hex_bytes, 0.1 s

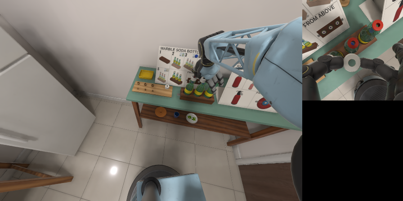R 335 454 471, 36 90 25, 63 -3 -77, 28, tips 0 -28 157, 30 94 176, 0 23 159, -30 95 177. Base. Head 83 55. Camera 675, 0 82 57, 100 0 0

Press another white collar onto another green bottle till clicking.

800800800800800800E98800800800800800800800800800800800800800800800800800
